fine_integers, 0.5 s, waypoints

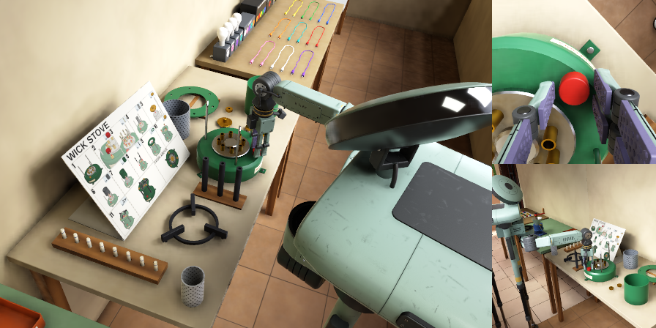R 610 -366 100, 0 0 -100, -87 49 0, 37. Base. Camera 93 538 959, 39 -63 -67, -80 -60 10
61039,-36596,9966,15892,-27093,43,3706,0,0,0

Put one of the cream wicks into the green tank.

59003,-34034,14068,17341,-26203,62,2204,-6,-8,0
